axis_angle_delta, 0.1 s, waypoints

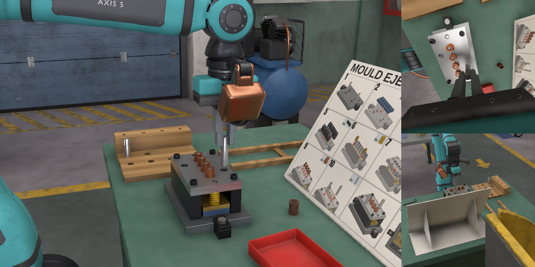R 421 -25 150, 0 0 -100, 100 2 0, 13. Camera 171 -744 431, 26 91 -34, 96 -27 -1

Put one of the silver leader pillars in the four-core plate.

position: 0.0 0.0 -0.1; rotation: 0.03 -0.32 -0.95 0.7; gripper: 0.0
